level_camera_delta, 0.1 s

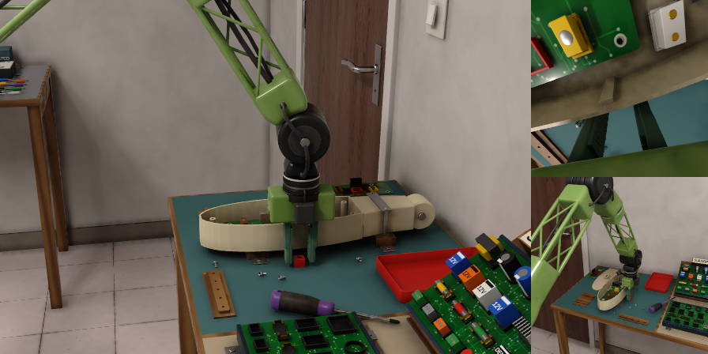R 63 606 1156, 0 100 0, 99 0 12, 31. Base. Camera 1414, 0 36 93, 100 0 0

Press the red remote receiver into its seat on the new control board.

R500502500500500501469 B500500500
